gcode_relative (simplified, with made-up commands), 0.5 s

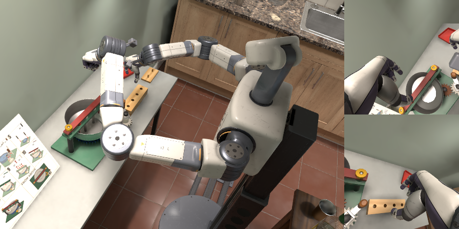R 600 -187 235, 0 0 -100, 89 -45 -1, 37, tips 15 9 124, 15 78 125, 6 44 74, -10 40 66, -21 39 60. L 645 25 386, 0 1 -100, -91 42 0, 40, tips 15 -6 124, 15 -79 125, 6 -44 74, -10 -40 66, -21 -39 60. Base. Camera 154 828 1227, 14 -66 -74, -91 -38 17

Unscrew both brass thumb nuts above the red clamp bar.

T1 G91 G1 X52.0 Y73.9 Z-11.5 A-0.1 B-0.1 C-20.1 S25.4
T1 M100 (thumb) 0.0 3.8 -0.1
T1 M100 (index) 0.2 -3.2 -0.2
T1 M100 (middle) 0.0 -0.5 0.3
T1 M100 (ring) 0.1 0.3 -1.2
T1 M100 (little) -0.4 0.1 0.1
T2 G91 G1 X19.1 Y77.4 Z-81.5 A-0.3 B-0.2 C-20.0 S21.2
T2 M100 (thumb) 0.5 -14.2 -1.4
T2 M100 (index) 0.7 9.4 -1.3
T2 M100 (middle) 0.0 0.0 -1.4
T2 M100 (ring) -0.1 0.0 -1.4
T2 M100 (little) -0.6 -0.5 -1.8
